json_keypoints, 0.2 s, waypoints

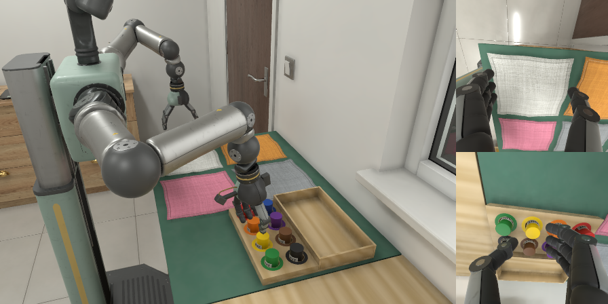R 436 -418 117, 16 3 -99, -21 98 0, 47, tips 0 -33 145, 23 31 146, 0 31 146, -23 32 146. L 343 294 135, 1 1 -100, 100 0 1, 125, tips 0 72 145, 23 -70 147, 0 -70 147, -23 -70 147. Base. Camera 173 -1131 721, 23 86 -46, 96 -27 -2
{"right": {"points": [416.9, -421.7, 235.5, 442.8, -450.7, 117.1, 428.5, -385.2, 116.9], "thumb": [0.0, -33.3, 145.2], "index": [23.0, 31.3, 146.4], "middle": [0.0, 31.5, 146.4], "ring": [-23.0, 31.7, 146.2]}, "left": {"points": [342.5, 293.9, 255.0, 415.7, 294.4, 135.4, 270.8, 294.6, 134.6], "thumb": [0.0, 72.3, 145.2], "index": [23.0, -70.3, 146.8], "middle": [0.0, -70.3, 146.8], "ring": [-23.0, -70.3, 146.8]}, "base": [0.0, 0.0, 0.000]}

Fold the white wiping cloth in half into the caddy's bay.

{"right": {"points": [410.9, -339.8, 233.3, 438.0, -365.2, 114.4, 409.8, -304.7, 113.8], "thumb": [0.0, -32.8, 145.1], "index": [23.0, 31.6, 146.4], "middle": [0.0, 31.5, 146.2], "ring": [-23.0, 31.5, 146.2]}, "left": {"points": [342.7, 295.3, 245.6, 401.1, 294.5, 126.0, 285.6, 295.2, 125.3], "thumb": [0.0, 58.4, 145.3], "index": [23.0, -52.8, 146.9], "middle": [0.0, -52.8, 146.9], "ring": [-23.0, -52.8, 146.9]}, "base": [-0.4, -0.6, 0.000]}
